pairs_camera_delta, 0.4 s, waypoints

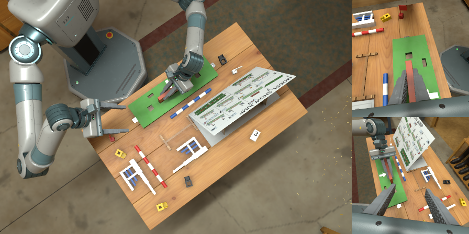R -199 8 1149, 64 2 77, 14 98 -14, 78. L -52 -101 1416, -47 45 76, -59 -80 12, 15. Base. Camera 2292, 1 -14 -99

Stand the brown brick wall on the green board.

R: position x=+0 y=+0 z=+0 | L: position x=+2 y=+1 z=+1 rotation rx=+0.0 ry=+0.0 rz=+0.0 grip=-15 | base forward=+0 left=+0 turn_left=+0.0
